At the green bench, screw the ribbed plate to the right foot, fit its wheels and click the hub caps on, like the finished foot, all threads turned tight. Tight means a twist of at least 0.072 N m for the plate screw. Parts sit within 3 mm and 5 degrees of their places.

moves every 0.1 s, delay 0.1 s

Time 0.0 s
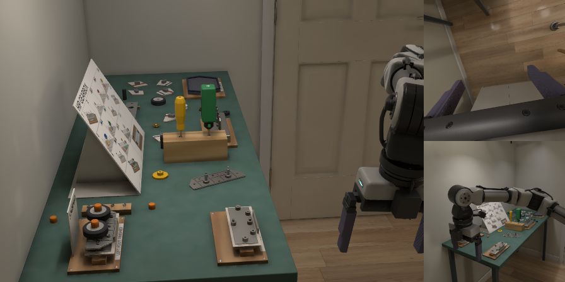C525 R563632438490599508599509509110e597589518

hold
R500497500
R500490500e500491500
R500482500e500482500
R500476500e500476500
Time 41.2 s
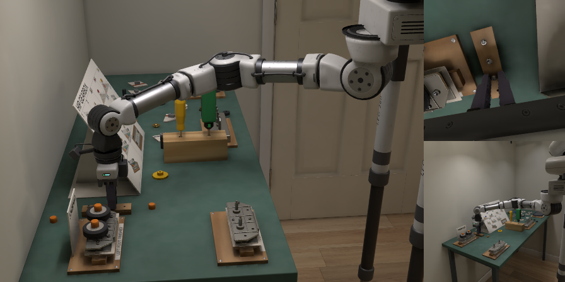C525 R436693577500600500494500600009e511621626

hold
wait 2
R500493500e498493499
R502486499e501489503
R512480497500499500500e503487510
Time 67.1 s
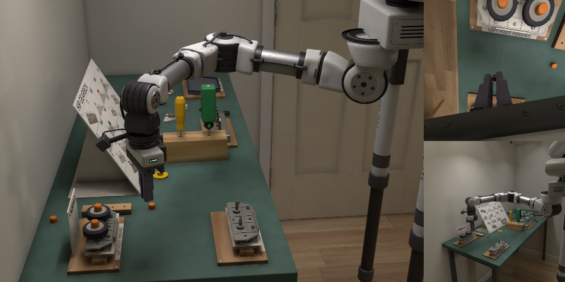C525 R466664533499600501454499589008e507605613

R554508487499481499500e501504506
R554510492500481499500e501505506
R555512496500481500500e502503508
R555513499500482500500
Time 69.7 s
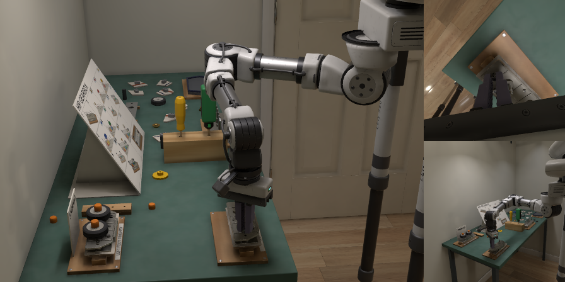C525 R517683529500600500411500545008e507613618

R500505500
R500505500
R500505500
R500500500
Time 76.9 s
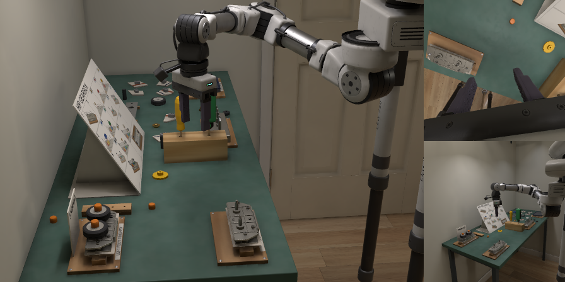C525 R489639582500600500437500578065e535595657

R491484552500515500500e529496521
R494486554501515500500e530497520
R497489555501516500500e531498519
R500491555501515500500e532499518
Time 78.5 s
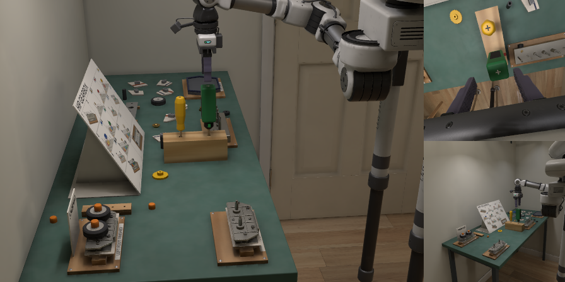C525 R497635657500600500491500600065e581599680

hold
R500500500
hold
R500502500
R500508500
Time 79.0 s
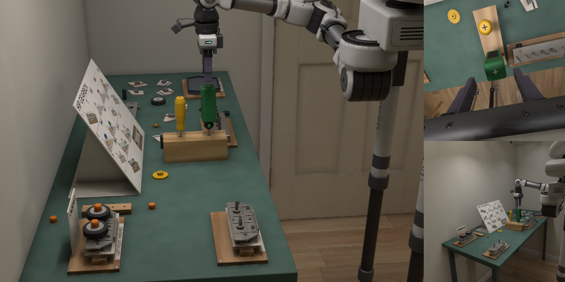C525 R497635658500600500491500600065e582599680

R500516500
R501524501
R501528501
R501530501e503513502
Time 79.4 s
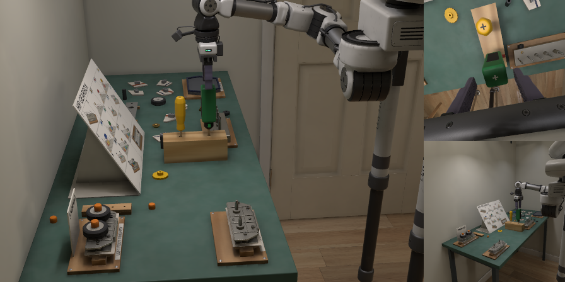C525 R497642658500600500491500600065e582602680

R501529501e504513502
R501525501e505512502
R500520500499499500500e501510501
R500514500
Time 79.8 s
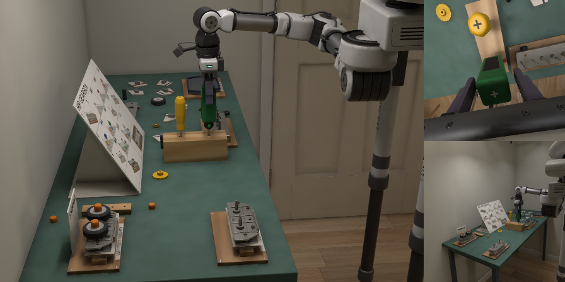C525 R497653659500600500491500600065e584608681

R500509500500500500500
hold
R500501500
R500500500500500500460
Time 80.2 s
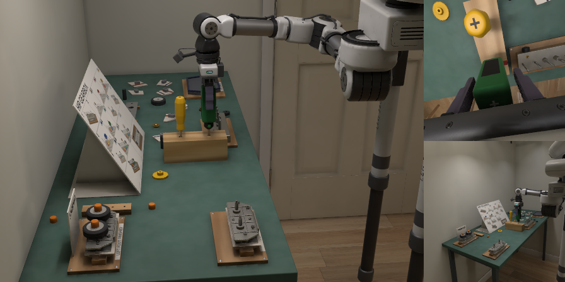C525 R498656659500600500491500600065e584610681

R500500500500500500460
R500500500500500500460
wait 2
R500500500500500500460
R500500500500500500490
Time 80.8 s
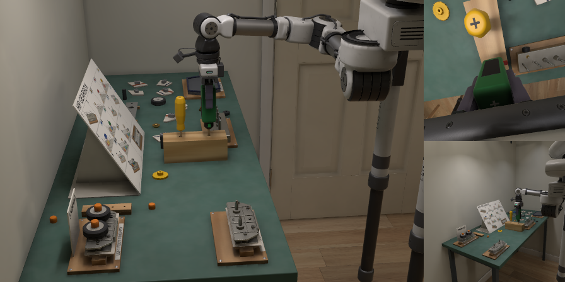C525 R498656658500600500491500600042e584610681

R500500500500500500490
R500500500500500500490
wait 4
R500492500
R500483500
R500471501
R500463499e498482498
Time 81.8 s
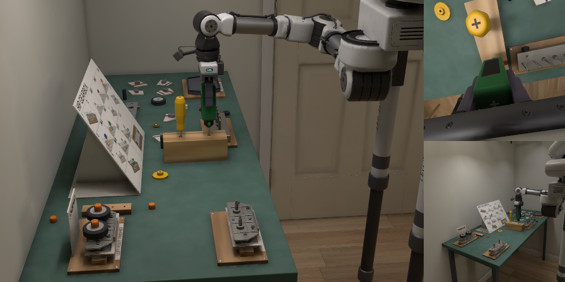C525 R498653659500600500491500600042e584609681

R501459492e497478497
R504460481e496476496
R507471463e494482496
R509483450e491486496
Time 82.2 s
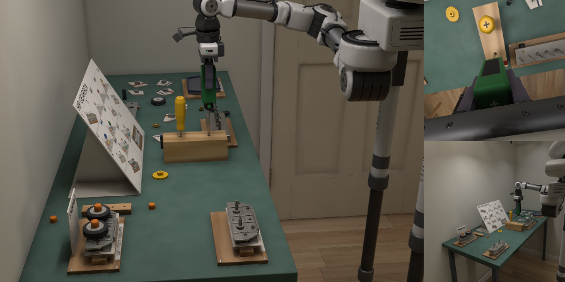C525 R498639655500600501491499600042e583601680

R510493443e487491496
R511496443500501500500e485489495
R511500442e481491494
R511501442e478490493
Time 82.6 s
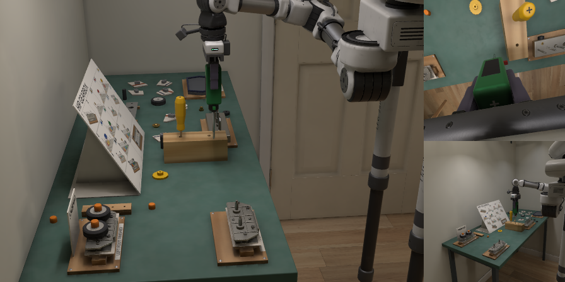C525 R502634634500600500491500600042e578596679

R511503442e474491491
R510503442500501500500e471487488
R510505442e468486485
R510505442e465486482
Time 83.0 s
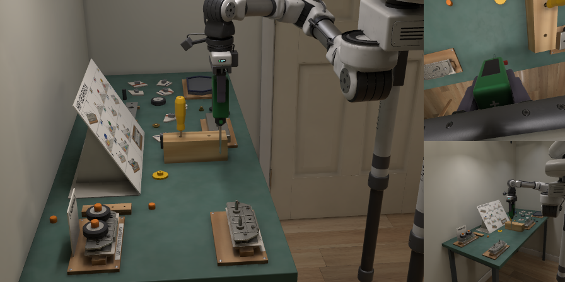C525 R506635611500600501492499600042e568592675

R511506443499501499500e463488480
R511506443e461486475
R510506443
R510506445e454502470
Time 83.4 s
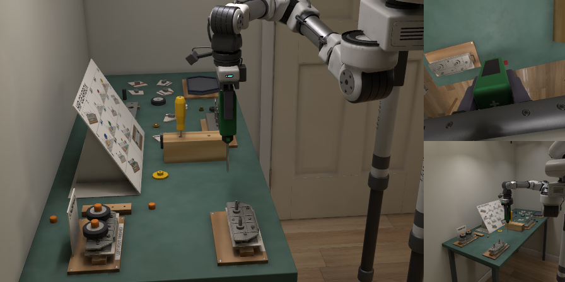C525 R510638588501600500494500600042e553586667

R509505452e458506472
R507504461
R505501472
R504500481
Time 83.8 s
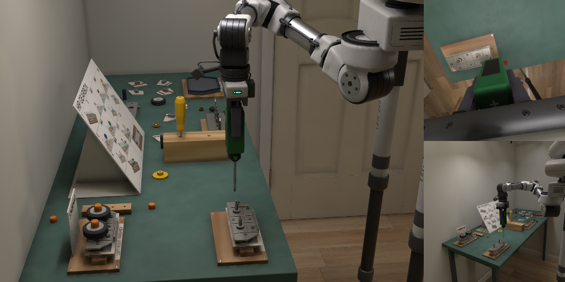C525 R514640568501600500494500600042e537586655

R502499490
hold
hold
hold
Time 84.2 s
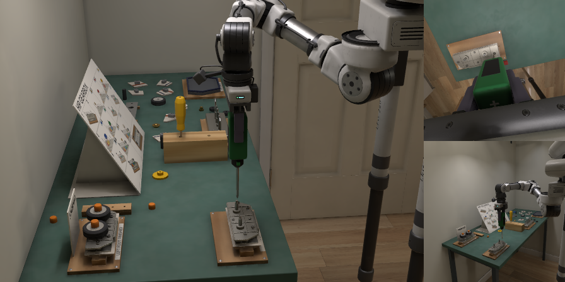C525 R515641563500600500494500600042e533585652

R500500500
R500503500
R501505500500501500500
R501505500
R500504500
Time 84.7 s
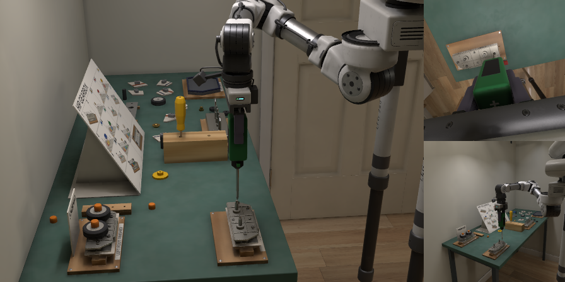C525 R515642563500600500494500600042e533586652

R500504500
R500505500
R500505500
R500505500
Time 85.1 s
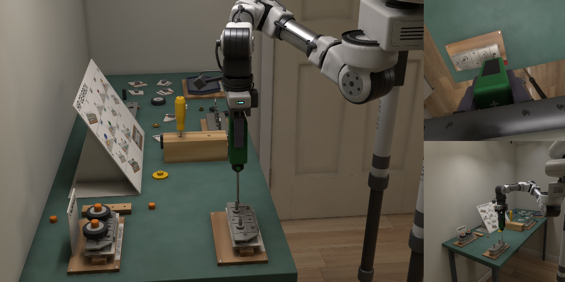C525 R515644563501600500495500600042e533587652

hold
hold
R499505500500501500500
R499504500
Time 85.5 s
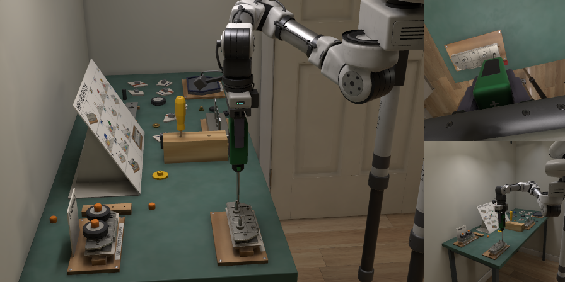C525 R515644563501600500494500600042e532587652

hold
hold
R500504500
hold
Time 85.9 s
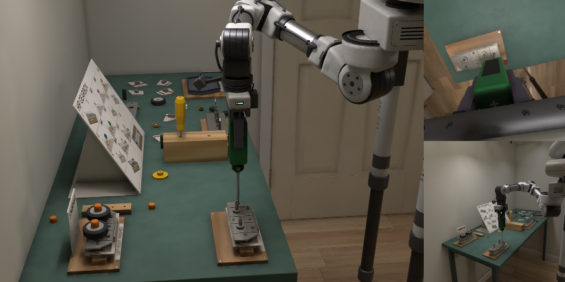C525 R515644563501600500495500600042e532587652

hold
hold
R500504500500501501500
hold
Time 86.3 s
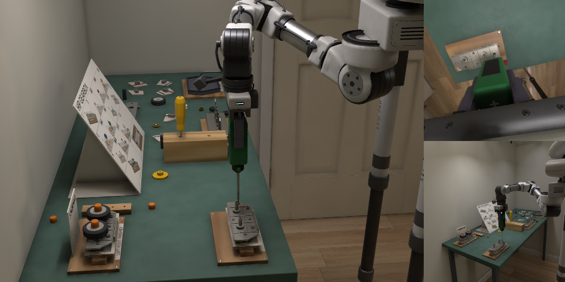C525 R515644563501600500495500600042e532587652

hold
R499504500500500500500
hold
R499505500
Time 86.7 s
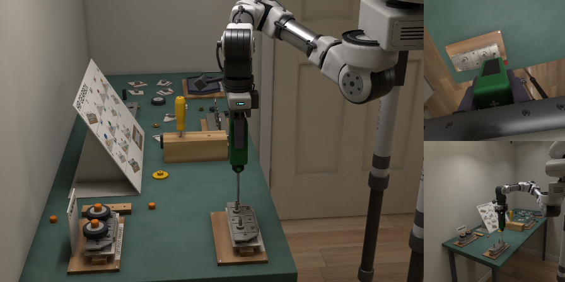C525 R515644563500600500496500600042e532587652

hold
hold
R499504500
hold
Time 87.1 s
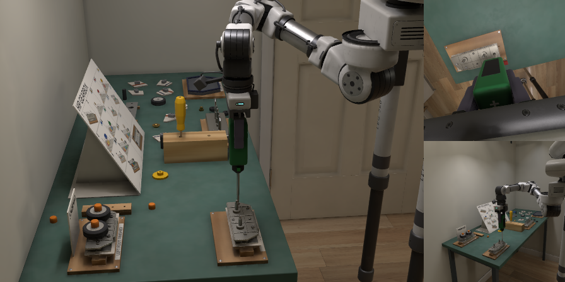C525 R515644563501600500496500600042e532587652

R500504500500501501500
hold
hold
R499504501
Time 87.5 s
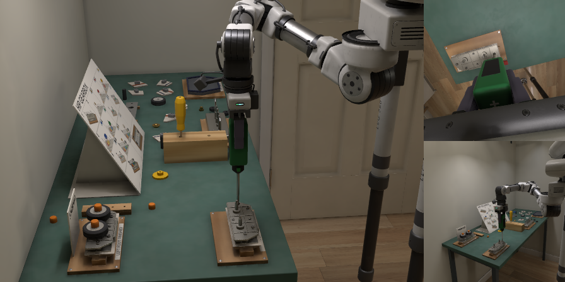C525 R515644563500600500497500600042e532587652

hold
R499505500
R499504500
hold
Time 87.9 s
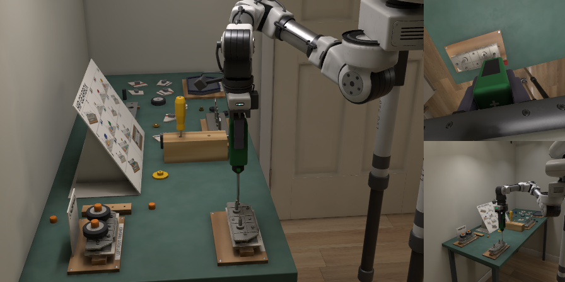C525 R515645563500600500497500600042e532587652

R499504500500501500500
hold
hold
R500505500
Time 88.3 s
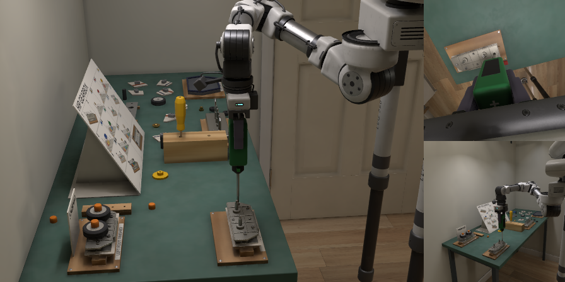C525 R515645563501600500498500600042e532587652

hold
hold
R499504500
hold
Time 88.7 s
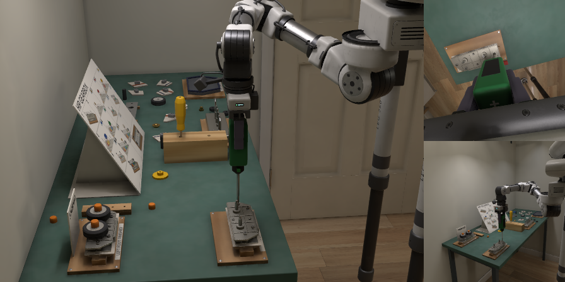C525 R515645563501600500498500600042e532587652

R500503500500501500500
R500504501
hold
hold
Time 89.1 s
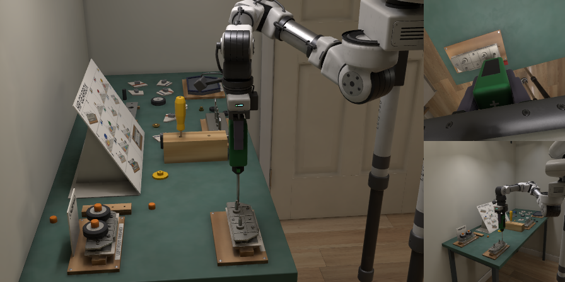C525 R515645563501600500498500600042e532587652

hold
hold
R499499500500500500500
hold
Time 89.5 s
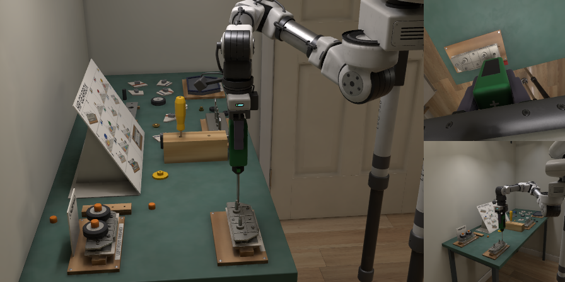C525 R515645563500600500497500600042e532588652

hold
hold
hold
R501493498
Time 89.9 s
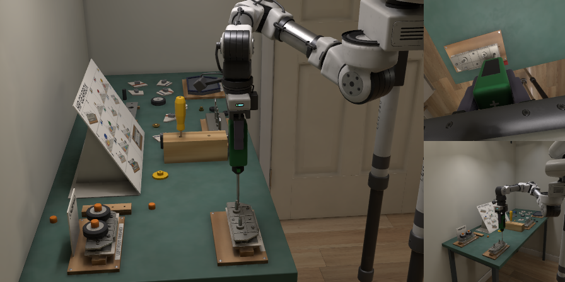C525 R515645563501600500496500600042e532588652

R504486496
R510483489500500500500
R516481483499498501500
R516485482498498501500e495490489
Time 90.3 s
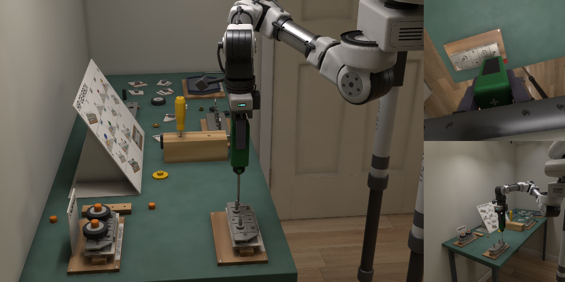C525 R517643561500600502496498600042e531587650

R510498490499498500500e497495494
R504503496500499499500
hold
hold
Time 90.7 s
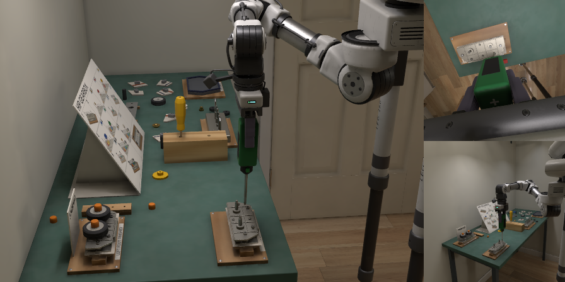C525 R520641557500600500494500600042e530584647

hold
hold
R499501500
R499503501
R499504501
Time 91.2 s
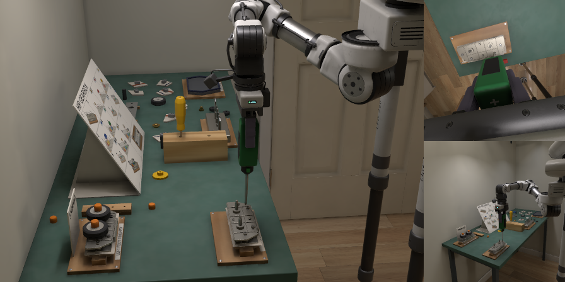C525 R521641557500600500494500600042e529584647

R499504501
R500504500
R500505500
R500505500
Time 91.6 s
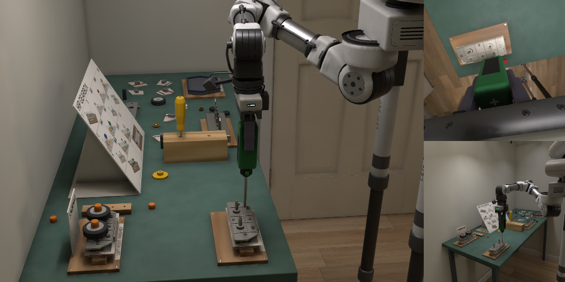C525 R520643557500600500494500600042e529585647

R500505500500501500500
R501505500
hold
hold
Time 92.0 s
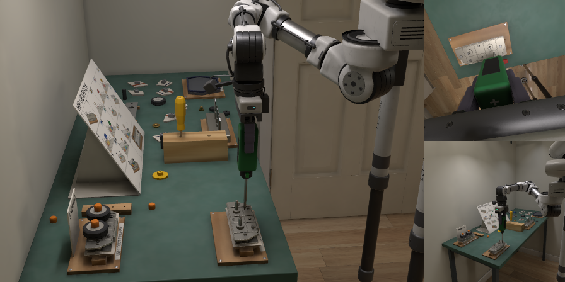C525 R520644557500600500494500600042e529586647

hold
R500504500
hold
hold
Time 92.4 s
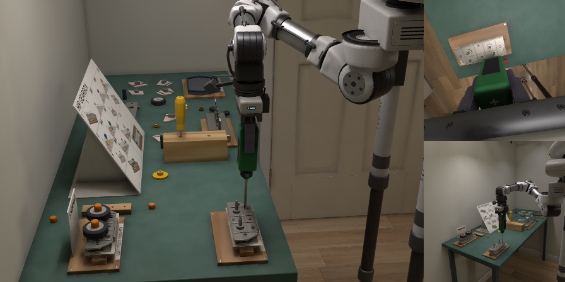C525 R520644557500600501495499600042e529586647

hold
R500504499499501500500
hold
hold
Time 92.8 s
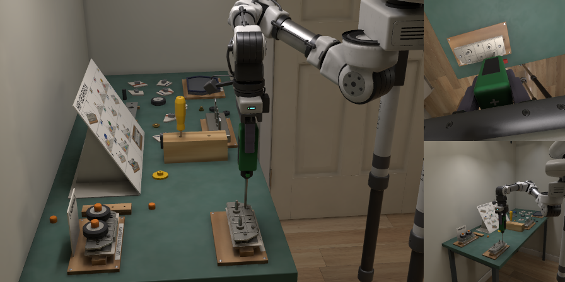C525 R520644557500600501495499600042e529585647

R499504500
hold
hold
hold
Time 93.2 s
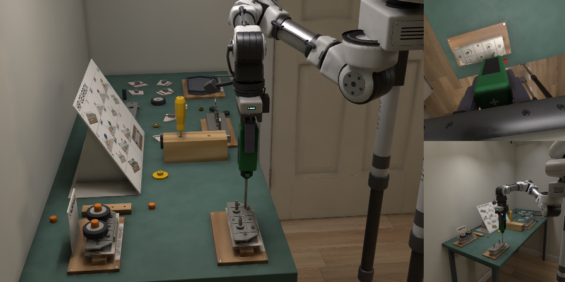C525 R520644557500600501495499600042e529585647

hold
hold
R499505499498501500500
R499504499
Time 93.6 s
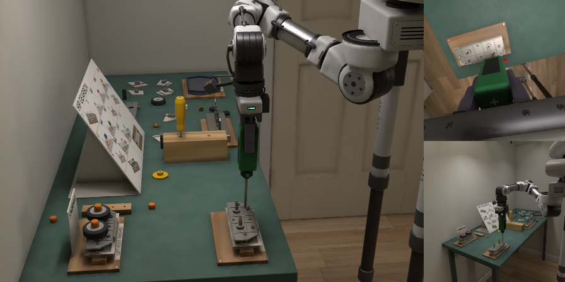C525 R520644557500600502495498600042e529585647

hold
hold
hold
hold
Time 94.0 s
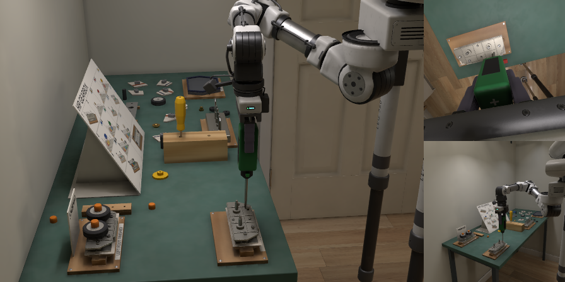C525 R520644557501600501496499600042e529585647

hold
R499505499
hold
R499504499499501501500
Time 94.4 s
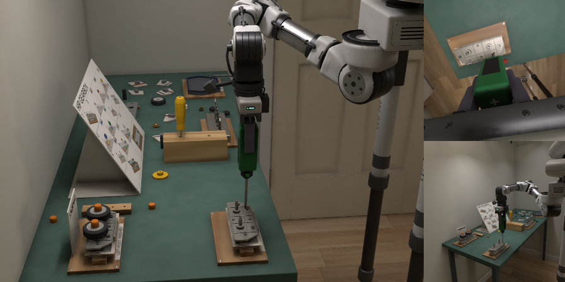C525 R520644557501600501496499600042e529586647

hold
hold
hold
hold
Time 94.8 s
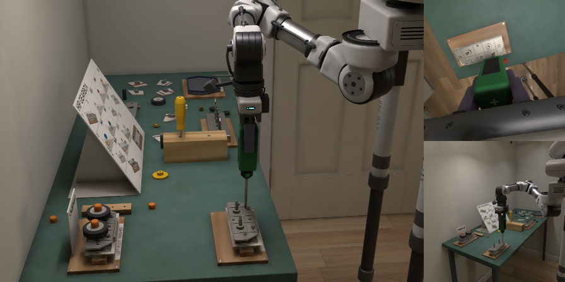C525 R520644557501600501497499600042e529585647

R499505499
hold
R499504499
hold
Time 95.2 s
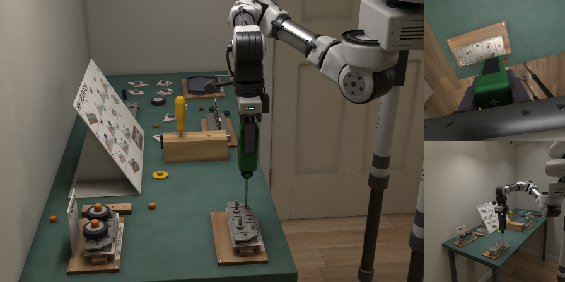C525 R520644557501600502497498600042e528585646

R499504499498501501500
hold
hold
R499505499
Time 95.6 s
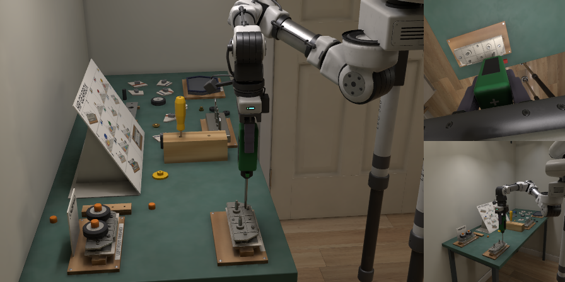C525 R520644557500600501498499600042e529585647

hold
R499504499
hold
hold
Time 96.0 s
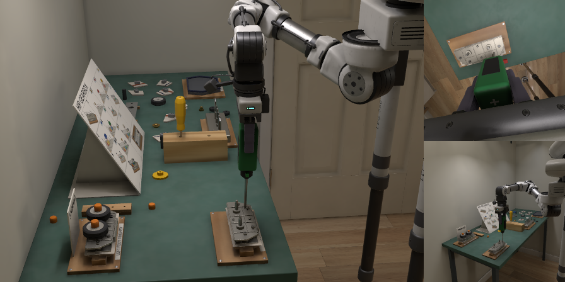C525 R520644557500600501498499600042e529585647

hold
R500505499499501500500
hold
R499504500
